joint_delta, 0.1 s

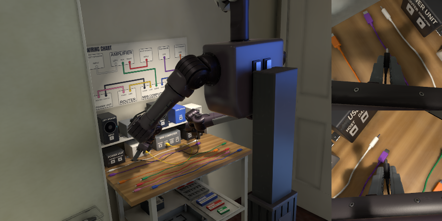R joints 23 12 -54 73 56 -80 45, 551 -177 922, 35 -44 -83, -78 -63 1, 10. L joints 33 32 -53 79 -44 -76 138, 554 258 920, 35 44 -83, 78 -62 0, 10. Torso joints 917. Base. Camera -696 850 1565, 81 -52 -27, -56 -83 -7

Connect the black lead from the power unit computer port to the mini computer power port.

R487488492517465534475490 L523559439541525571453490 B500500500
